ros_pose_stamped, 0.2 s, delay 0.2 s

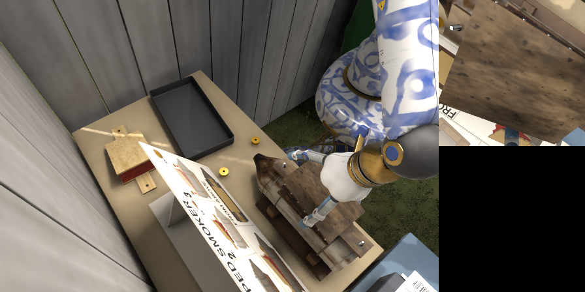R 428 168 176, 3 -31 -95, -7 95 -31, 142, tips 0 -81 147, 70 41 147, -70 40 147. Base. Camera 732 279 719, -29 -47 -83, -85 53 -1
pose: {position: {x: 0.4279, y: 0.1678, z: 0.1759}, orientation: {x: -0.037, y: 0.987, z: -0.155, w: 0.007}}
gripper: {position: 0.1421}
thumb: {thumb_x: 0.0000, thumb_y: -0.0806, thumb_z: 0.1470}
index: {index_x: 0.0701, index_y: 0.0406, index_z: 0.1471}
middle: {middle_x: -0.0702, middle_y: 0.0402, middle_z: 0.1471}
base: {forward: 0.0000, left: 0.0000, turn_left: 0.000}

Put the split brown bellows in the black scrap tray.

pose: {position: {x: 0.4277, y: 0.1679, z: 0.1763}, orientation: {x: -0.037, y: 0.987, z: -0.154, w: 0.008}}
gripper: {position: 0.1220}
thumb: {thumb_x: 0.0000, thumb_y: -0.0675, thumb_z: 0.1462}
index: {index_x: 0.0591, index_y: 0.0342, index_z: 0.1464}
middle: {middle_x: -0.0591, middle_y: 0.0338, middle_z: 0.1464}
